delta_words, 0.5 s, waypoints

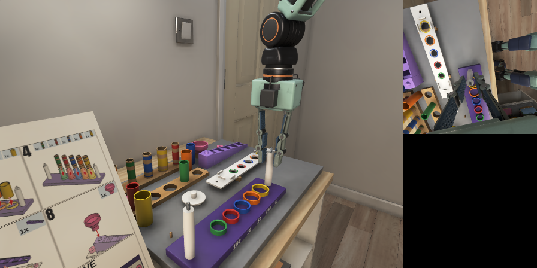R 166 227 509, 0 100 -1, 79 0 -62, 26. Base. Camera 345, 0 32 95, 100 1 0

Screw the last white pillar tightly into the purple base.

R near 1 ccw 53 tipleft 1 close 12 B500500500
